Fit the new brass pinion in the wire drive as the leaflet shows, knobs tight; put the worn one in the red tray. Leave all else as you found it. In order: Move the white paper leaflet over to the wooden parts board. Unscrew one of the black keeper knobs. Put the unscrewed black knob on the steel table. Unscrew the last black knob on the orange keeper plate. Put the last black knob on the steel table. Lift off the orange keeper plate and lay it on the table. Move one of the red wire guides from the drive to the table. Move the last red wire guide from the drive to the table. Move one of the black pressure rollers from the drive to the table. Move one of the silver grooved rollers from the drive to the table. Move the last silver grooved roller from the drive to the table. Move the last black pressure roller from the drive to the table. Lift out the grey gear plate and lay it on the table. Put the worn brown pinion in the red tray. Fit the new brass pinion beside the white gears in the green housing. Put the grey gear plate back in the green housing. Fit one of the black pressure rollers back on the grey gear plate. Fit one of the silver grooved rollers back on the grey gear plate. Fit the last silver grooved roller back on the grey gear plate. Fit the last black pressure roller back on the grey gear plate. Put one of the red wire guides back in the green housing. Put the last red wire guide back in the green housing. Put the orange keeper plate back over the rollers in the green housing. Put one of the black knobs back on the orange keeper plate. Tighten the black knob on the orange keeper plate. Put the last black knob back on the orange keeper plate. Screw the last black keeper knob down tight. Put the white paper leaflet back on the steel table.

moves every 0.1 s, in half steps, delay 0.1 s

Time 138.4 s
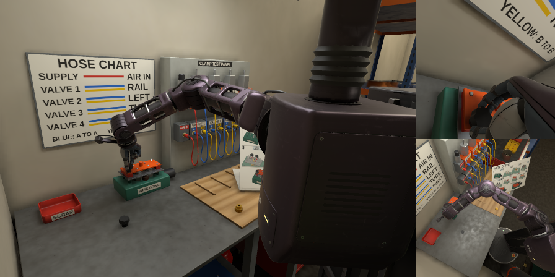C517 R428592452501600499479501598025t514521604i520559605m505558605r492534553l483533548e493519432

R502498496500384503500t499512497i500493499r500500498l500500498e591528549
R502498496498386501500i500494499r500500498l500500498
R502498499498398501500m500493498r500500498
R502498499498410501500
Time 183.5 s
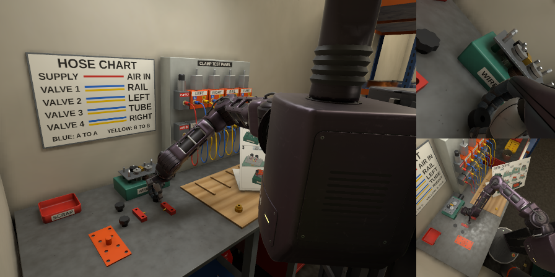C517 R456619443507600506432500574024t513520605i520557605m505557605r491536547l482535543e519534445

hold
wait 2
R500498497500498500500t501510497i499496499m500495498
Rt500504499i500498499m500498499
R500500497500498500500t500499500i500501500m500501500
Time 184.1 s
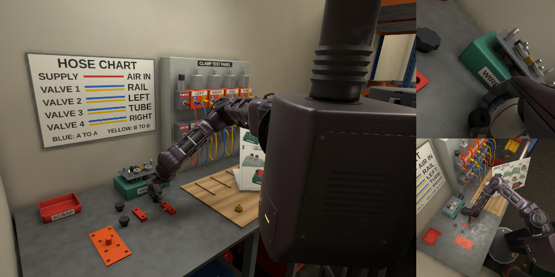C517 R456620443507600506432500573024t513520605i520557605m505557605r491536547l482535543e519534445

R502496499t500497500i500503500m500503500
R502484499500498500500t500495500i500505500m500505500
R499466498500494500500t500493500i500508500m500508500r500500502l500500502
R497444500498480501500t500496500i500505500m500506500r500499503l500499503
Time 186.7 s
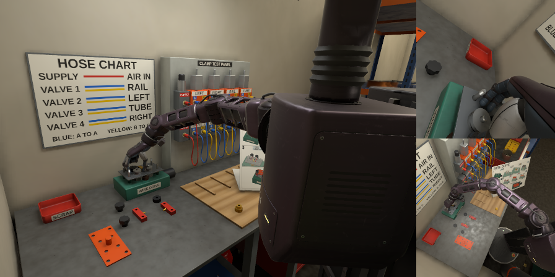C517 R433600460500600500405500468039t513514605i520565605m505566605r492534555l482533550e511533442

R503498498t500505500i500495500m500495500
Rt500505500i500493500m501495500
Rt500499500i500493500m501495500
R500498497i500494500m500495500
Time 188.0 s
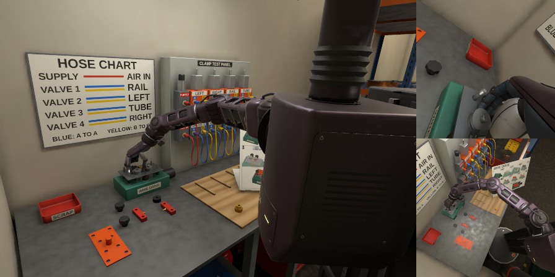C517 R433600460500600500405500468025t512518604i520556606m506556606r492534553l482533548e511533442

R502464499t501508498m499495498r500500498l500500498
R500464493t501509498i499493498r500500498
R495466486r500500498l500501498
R482470469r500500498
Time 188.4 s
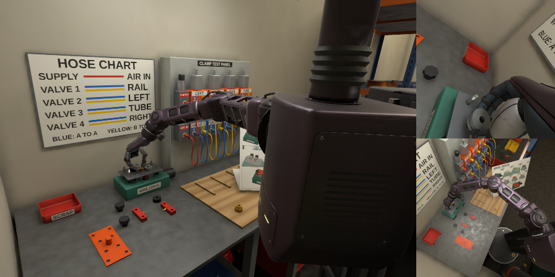C517 R433594460500600500405500468025t513517604i520555606m505555605r492534551l482533546e513531443

R467478449500502500500t500510499r500501498l500501498
R455490429500504500500t501512498
R444504415500506500500l500501499e464488485
R443524413500508500500r500501499l500501499
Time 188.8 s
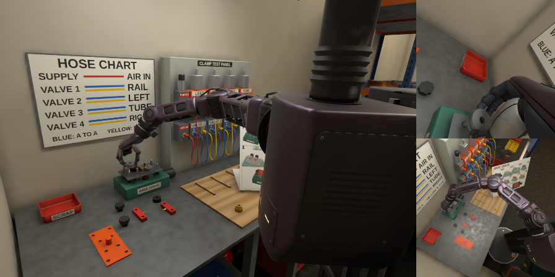C517 R428590451500600500405500469025t512517605i520555606m505555605r492534548l482534544e510529442

R448546419500508500500i499493498
R460570433500508500500
R470582450
R482582469501506502500
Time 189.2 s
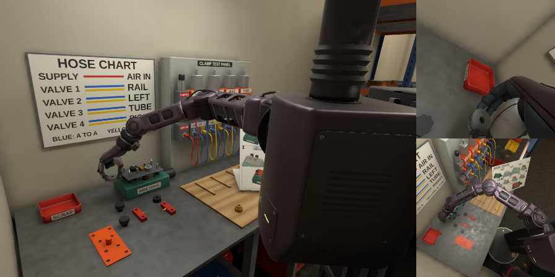C517 R417598436501600500403501475025t512517605i520555606m505555605r492535547l482535543e500530437

R492574483
R498560491501504502500
R501546494
R500534497e489522488
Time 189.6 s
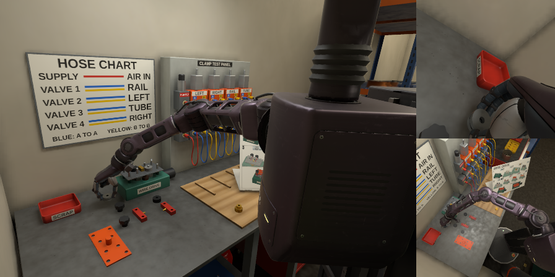C517 R414614431500600500403500477025t512517605i520555606m505555605r492535547l482535543e495538433

R502524499
R502514499
hold
hold
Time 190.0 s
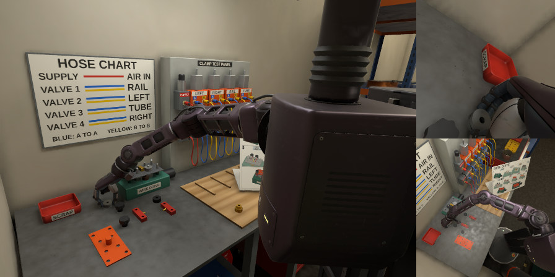C517 R414620431500600500403500478025t512517605i520555606m505555605r492535547l482535543e493542431

R503498498
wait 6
Rt500506499i499496499m500498499
R503500498500498500500t500499500i500499500m500499500
Rt500498500i500502500m500502500
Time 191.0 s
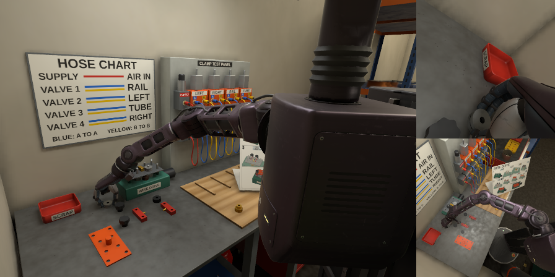C517 R414620431500600500403500478025t512517605i520555606m505555605r492535547l482535543e493542431

R503496500t500496500i500504500m500504500
R502482499500502500500t500494500i500511500m500511500r500500501l500500501
R502464499500506500500t500495500r500500503l501497503
R503440500500522500500t500499500i500506500m500506500r500499503l500499503
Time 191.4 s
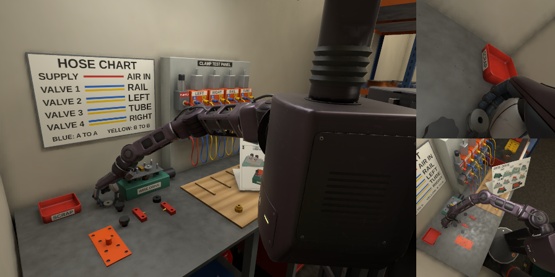C517 R414618432500600500402500478037t512512605i520562606m505562605r492535548l482535543e494541431

R505426504500540500500t500502500r500499506l501498505
R512428509500550500500r500499504
R518438514500552500500r500499504l500499503e508418504
R520444517499552498500r500500502e522456513
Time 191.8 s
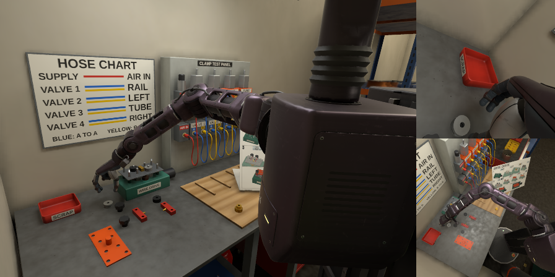C517 R415606433500600500400500499040t512513605i520565606m505565605r492534553l482533548e494526433

R525448524499558498500l500500501e541488525
R532444536500572500500l500500501e550508530
R541448552501584502500e549520529
R549460563501590502500e538522521
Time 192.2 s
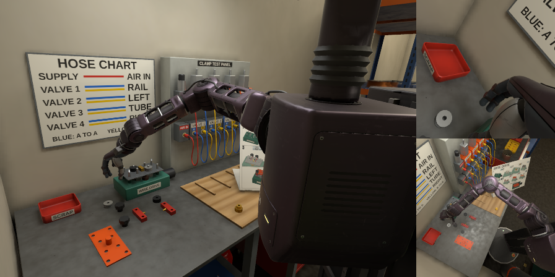C517 R421594439500600500411500546040t512513605i520565606m505565605r492534555l482533549e501521438

R556478568500592500500e524514512
R560490570500592497500e508506504
R561498572500590497500e497502500
R561502572502584499500
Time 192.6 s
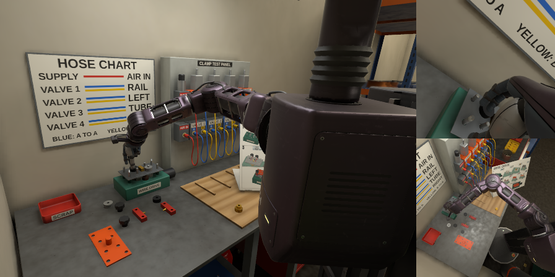C517 R431590453500600500454500589040t512513605i520565606m505565605r492534555l482533550e507524441

R555506567502572499500
R545516554499556498500
R532526536499540498500
R519536518502524499500
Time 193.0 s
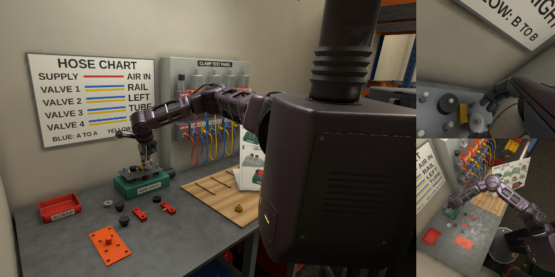C517 R441592466500600499498501600040t512513605i520565606m505565605r492534555l482533550e507525441

R506538505502510499500
R502532499
R503522498
hold
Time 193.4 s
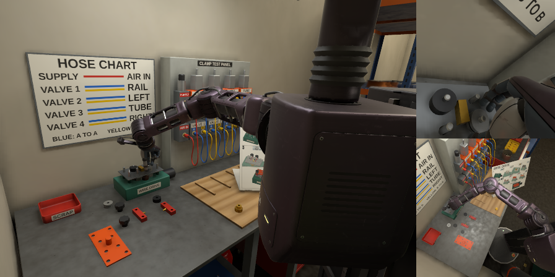C517 R442599468500600500505500600040t512513605i520565606m505565605r492534555l482533550e504528440

hold
R500498497
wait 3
Rt500505500i500494500m501495500
hold
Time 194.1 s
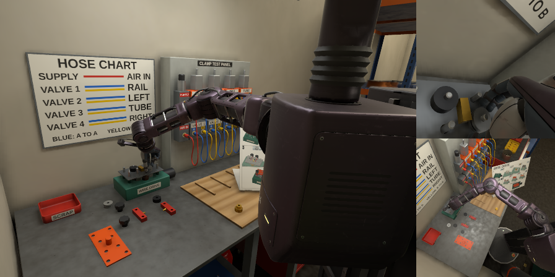C517 R443600468500600500505500600039t512513605i520565606m505565605r492534555l482533550e504528439

Rt500505500i500494500m500495500
Rt500505500i500494500m500495500
Rt500504500i500494500m500495500
Rt500505500i500493500m500495500
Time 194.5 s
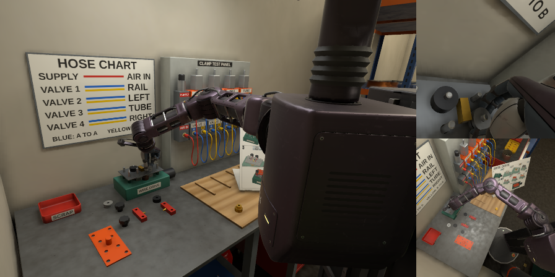C517 R443600468500600500505500600028t512518605i520559606m505560605r492534555l482533550e504528439

Rt500503499i499497499m500499499
Rt501508498i499496498m500497498r500500499l501500499
R502500496t501512497i499495498m500496498r500500497l501500498
hold
R503494498i499493499m500495499l501500498
R502482499r500500498l501500498
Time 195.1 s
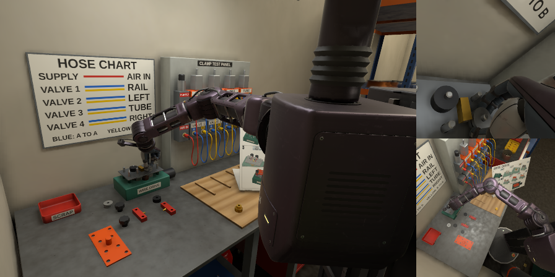C517 R443600468500600500505500600025t512520604i521557606m505558605r492534553l482533548e504528439

R502470499i499493498r500500498
R500464497
R506462495r500500498l500500498
R513464488500492500500
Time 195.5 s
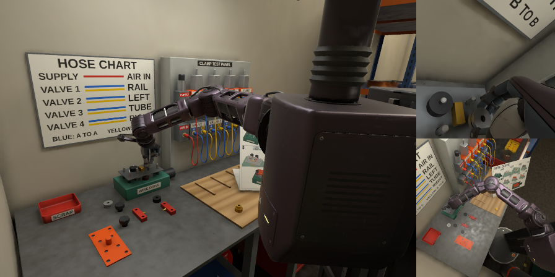C517 R443595468500600500505500600024t512520604i521557605m506558605r492534551l483533546e505527440

R530470477500482500500e549486519
R553484461500470500500r499501498l500501499e577492527
R569504449500458500500
R577532443500444500500
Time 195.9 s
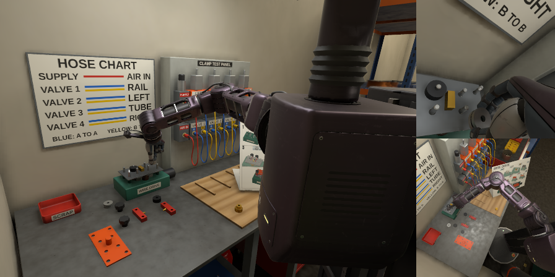C517 R450590462500600500490500600024t512520604i521556605m506558605r492534549l482533544e514524444

R571558445500436500500
R560580453497436500500r500501499l500501499
R541590465497442500500
R524586479499452498500
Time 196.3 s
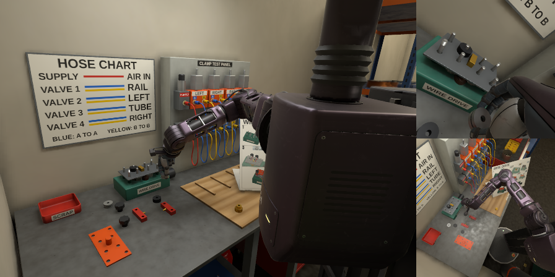C517 R463602453500600500451500587024t512520604i521556605m506558605r491535548l482534543e533529447

R512574489500464500500
R505556496500478500500
R502540499500488500500
R500528497e488508497
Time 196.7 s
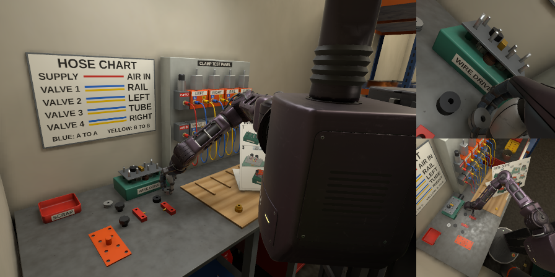C517 R465616451500600500433500574024t512520604i521556605m506558605r492535547l482535543e533531447

R500520497e493508498
hold
hold
hold
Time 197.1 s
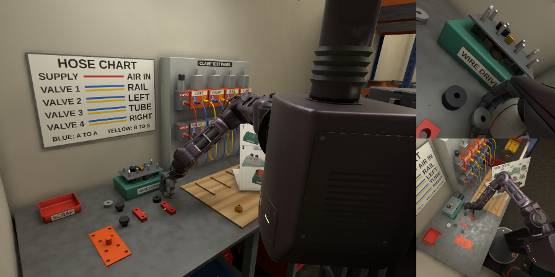C517 R465620451500600500432500573024t512520604i521556605m506558605r492535547l482535543e531532447

hold
hold
R499500498
R497500500
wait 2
Rt502511498r500501499l500501500
hold
Rt502509498i499495499
R499500498500498500500t501504499i499498499m500498499
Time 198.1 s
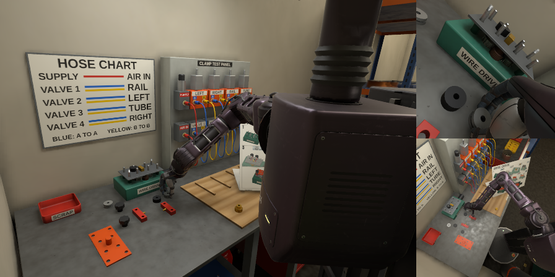C517 R465620451500600500432500574025t512520604i521556605m506557605r492536547l482535543e531532447

Rt500499500i500501500m500501500r500499501l500499500
R500500497500498500500t500497500i500503500m500503500
Rt500496500i500505500m500505500
R500488497t500494500i500509500m500508500r500500501l500500501
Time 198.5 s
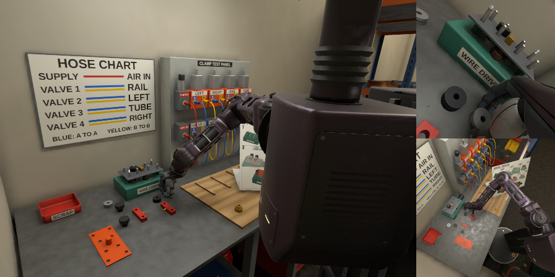C517 R465620451500600500432500573028t513518605i520558605m506559605r492535547l481535543e531532447

R500472500t500496500i500506500m500506500r500498503l501499505
R497448500500506500500t500498500m500503500r500499505
R493430500500514500500r500499504l500499502
R478414507500524500500l500500501
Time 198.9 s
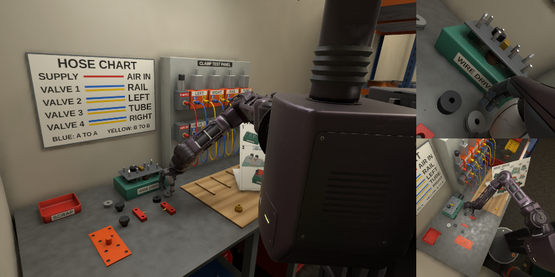C517 R464615451500600500432500573040t512513604i520565605m506566605r492534550l482534547e534531447

R462406513500530500500r500500502l500500501
R441412521500536500500
R424426529500538500500r500500502
R409450532500540500500r500500502l500500501
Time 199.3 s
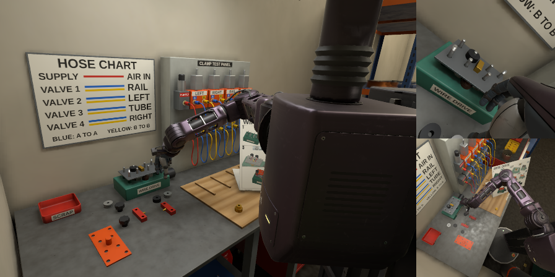C517 R458597454500600500448500585039t512513604i520565605m506565605r492534553l482533548e533529447

R402472536502538499500l500500501
R405488536502534499500
R415500533503528500500l501499501
R432510526501522502500e411508461
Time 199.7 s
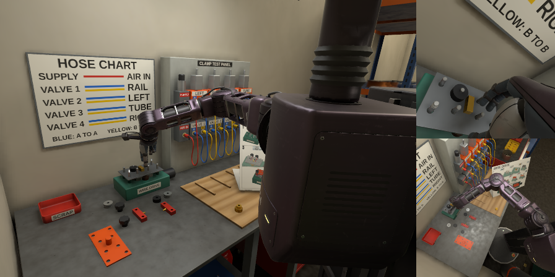C517 R439591461501600499471501596039t512513604i520565605m506565605r492534555l482533549e512528443

R452520519503516500500e428510464
R471530511
R489538506503504500500
R498534501
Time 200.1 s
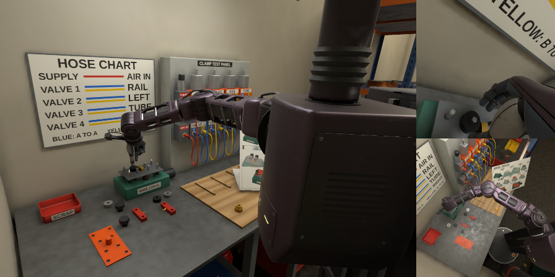C517 R429593465501600499482501598039t512513604i520565605m506565605r492534555l482533550e498530436

R502526499
R502514499
hold
hold
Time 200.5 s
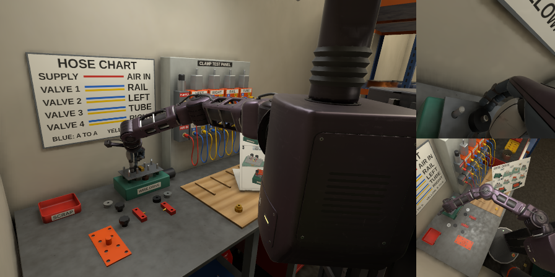C517 R428600466501600500483500599039t512513604i520565605m506565605r492534555l482533550e496533434

R502498496
hold
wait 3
R503498498
hold
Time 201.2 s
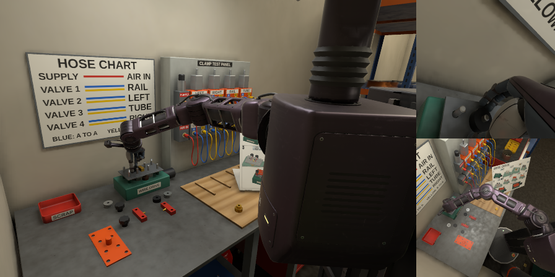C517 R428600466501600500483500599039t512513604i520565605m506565605r492534555l482533550e496533434

R503496498
hold
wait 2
Rt500505500i499495500m500495500
hold
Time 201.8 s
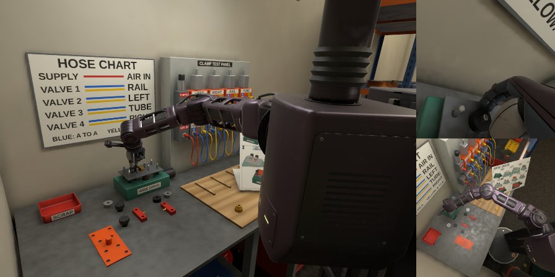C517 R428600466501600500483500599039t512513604i520565605m506565605r492534555l482533550e496533435

Rt500505500i500495500m500495500
Rt500504500i500495500m500495500
Rt500504500i500495500m500495500
Rt500504500i500495500m500495500
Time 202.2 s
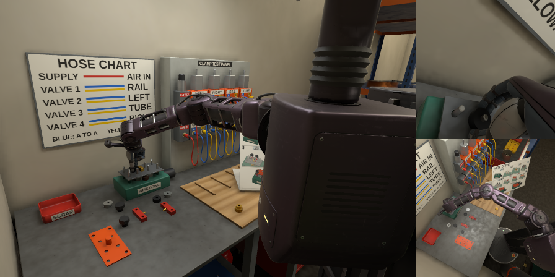C517 R428600466501600500483500599029t513518605i520559605m506560605r492534555l482533550e496533435

Rt500502500i500499500m500499500
Rt501507498i500498499m500498499r500500499l500500499
Rt501512497i499496498m499496498r500500497l500500498
Rt501511497
R502494499t501511498i499494499m500494498l501500498
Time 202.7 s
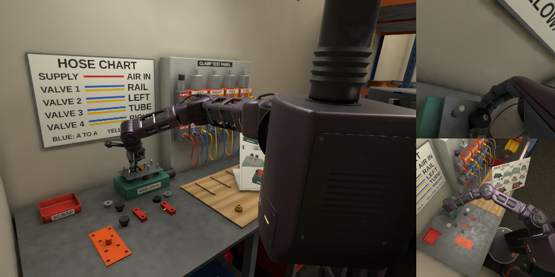C517 R428600466501600500483500599026t513520604i520558605m506558605r492534555l482533549e496533435

R502482499t500510498m500494498r500500498l501500498
R502472499r500500498
R500466497r500500498l500500498
R504464495
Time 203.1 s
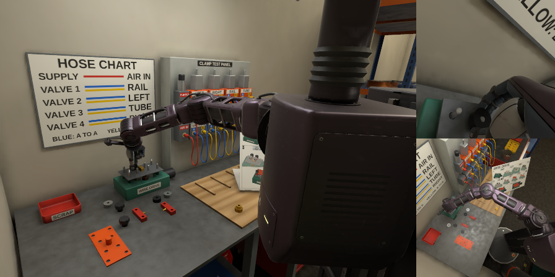C517 R428597466501600500483500599025t513520604i520557605m505558605r492534552l483533547e497532435

R509464486500496500500t501511498r500500498l500500498
R519468471500490500500
R531478452500484500500
R543490431500478500500r500501498l500501499
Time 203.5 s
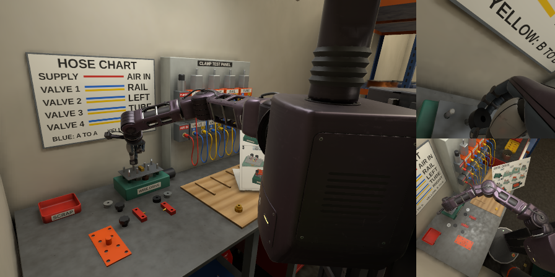C517 R429591464501600500480500598025t512520604i520557605m505558605r492533550l482533545e500529437

R553502413500470500500e561490529
R558518404498462501500
R556542408497458500500
R547566423499460498500
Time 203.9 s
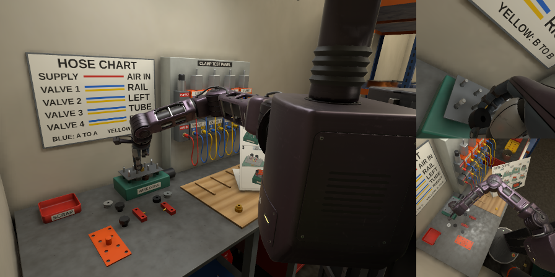C517 R439591449500600501462499592025t512520605i520557605m505558605r492534548l482534544e512528443

R534582442499464498500r499501499l500501499
R525586459499468498500
R517580475499474498500
R508566487498480501500
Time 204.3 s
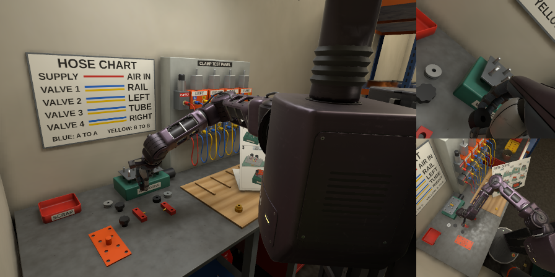C517 R446606437500600501440500580025t512520605i520557605m505558605r492535547l482534543e516532444

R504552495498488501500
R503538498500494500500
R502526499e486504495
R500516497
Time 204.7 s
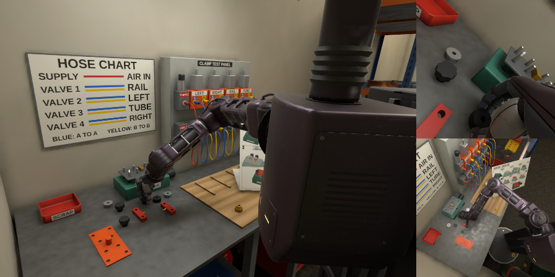C517 R447617435500600500432500574025t512520605i520557605m505558605r491535547l482535543e514536443

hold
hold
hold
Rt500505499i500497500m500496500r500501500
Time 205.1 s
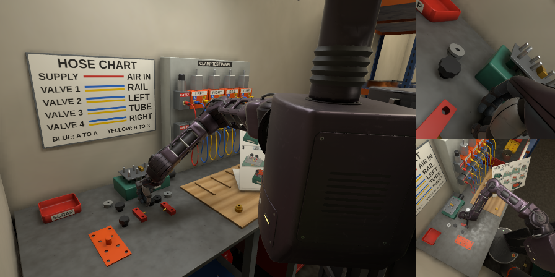C517 R447620435500600500432500574013t513527603i519552604m505554604r491535547l482535543e513536443

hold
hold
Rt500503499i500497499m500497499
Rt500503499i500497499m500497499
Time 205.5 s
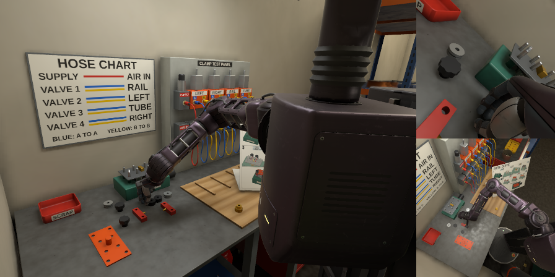C517 R447620435500600500432500574006t514532602i519550604m505551604r491536547l482535543e513536443

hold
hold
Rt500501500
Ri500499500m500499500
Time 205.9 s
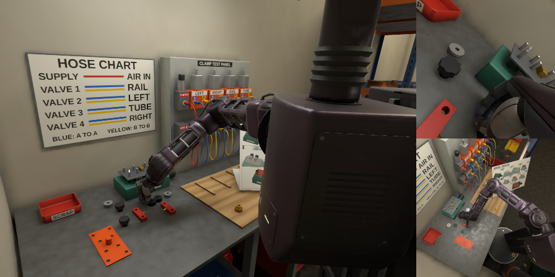C517 R447620435500600500432500574000t514535601i519547603m505548603r491536547l482535543e513536443

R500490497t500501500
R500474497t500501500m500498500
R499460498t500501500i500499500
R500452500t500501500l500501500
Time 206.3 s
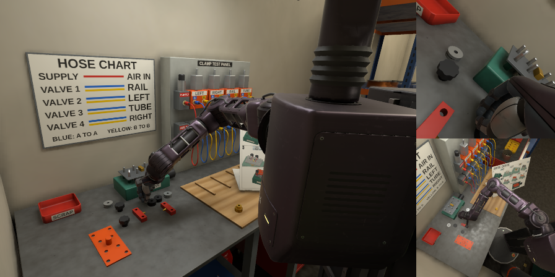C517 R447617435500600500432500574000t514535602i519546604m505547603r491536547l482535543e513535443

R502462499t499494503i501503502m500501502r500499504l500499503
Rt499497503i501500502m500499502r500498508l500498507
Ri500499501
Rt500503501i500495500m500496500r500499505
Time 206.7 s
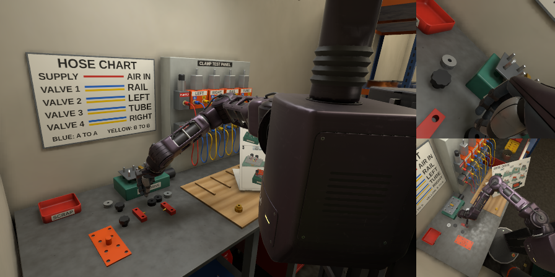C517 R447611435500600500432500574003t513532604i520548606m505547605r492534552l482533547e516533444

Ri500497500m500496500
Rt499495502i501508503m500493496
Rt499478502i499525503m499489483
Rt501470502i495538500m499490467
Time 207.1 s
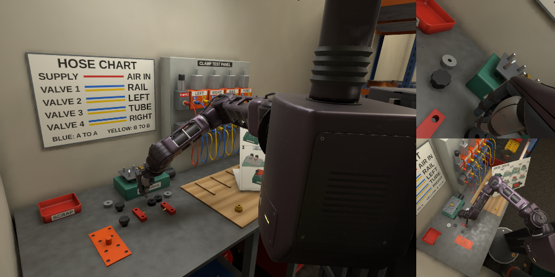C517 R447611435500600500432500574001t513531606i521549607m505541603r492534555l482533550e516533444

Rt501467498i493534496m500497466
Rt500472496m501502477
Ri496512496m501503490
hold
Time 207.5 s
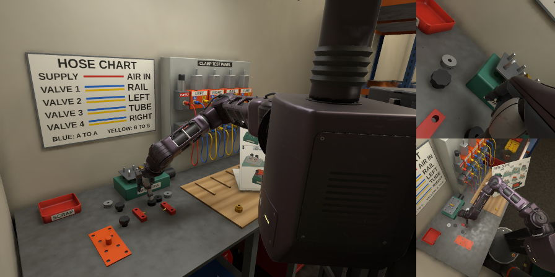C517 R447611435500600500432500574051t513495605i514583606m505534567r492534555l482533550e516533444

Rm500502497
hold
hold
R500484500t500509501i499491500
R500468503t500512501i499489500
